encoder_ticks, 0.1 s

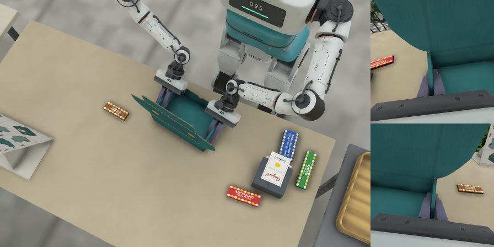R joints 78 46 -123 118 1 -68 114, 520 -215 814, 79 -4 -61, -5 -100 0, 10. L joints 79 14 -121 103 17 -73 116, 530 30 804, 76 -5 -65, -6 -100 0, 9. Torso joints 369. Base. Camera 912 286 2275, -26 -24 -94, -52 85 -7
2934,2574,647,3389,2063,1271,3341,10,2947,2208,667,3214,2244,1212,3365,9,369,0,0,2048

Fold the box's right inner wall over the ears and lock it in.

2906,2566,648,3360,2037,1275,3357,9,2918,2198,643,3191,2178,1194,3401,7,368,0,0,2048
